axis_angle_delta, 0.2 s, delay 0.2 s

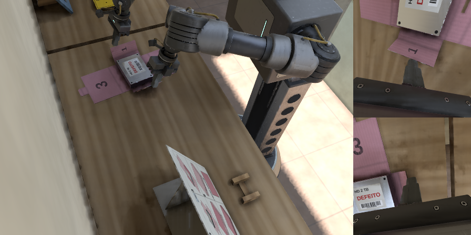R 554 -309 64, 29 5 -96, 18 -98 1, 0. L 459 -45 64, 38 7 -92, -91 -16 -39, 0. Base. Camera 690 766 1062, -22 -52 -82, -95 32 4

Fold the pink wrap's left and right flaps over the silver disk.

right position: 0.0 0.7 1.1; rotation: 0.78 0.62 0.08 7.1; gripper: 4.0
left position: -0.3 1.4 0.3; rotation: -0.94 -0.32 -0.10 0.3
base: 0.0 0.0 0.0
